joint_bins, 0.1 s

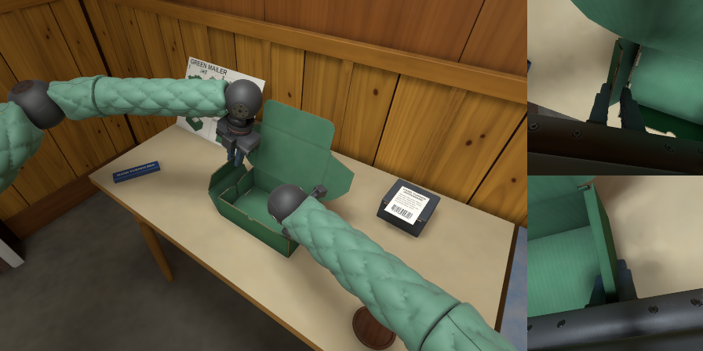R joints 107 40 -111 111 -106 69 -103, 806 -131 25, 41 -1 -91, -2 -100 0, 9. L joints 104 31 -95 92 95 -104 59, 823 115 151, 0 25 -97, -2 -97 -25, 16. Torso joints 459. Base. Camera 361 -347 697, 57 45 -69, 60 -80 -2

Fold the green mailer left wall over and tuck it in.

128 128 128 128 128 128 128 0 128 128 128 128 128 128 128 69 128 128 128 128
